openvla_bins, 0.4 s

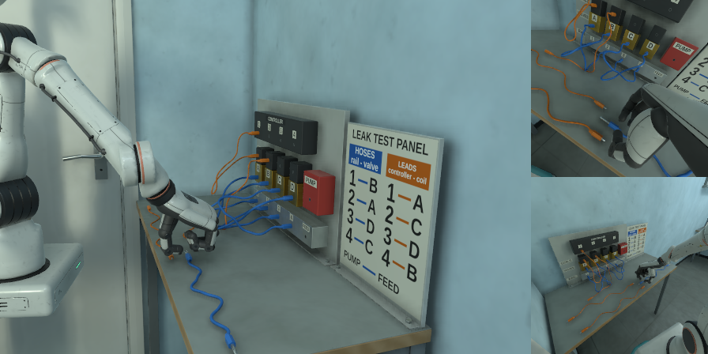R -187 184 1102, -14 90 42, 88 -8 47, 10, tips 24 44 155, 25 89 157, 9 62 105, -14 57 94, -30 56 85. Base. Camera 436, 2 -98 -21

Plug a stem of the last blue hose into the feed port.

129 141 137 127 126 127 18 128 128 128 128 128 128 128 128 128 128 128 128 128 128 128 128 128 128
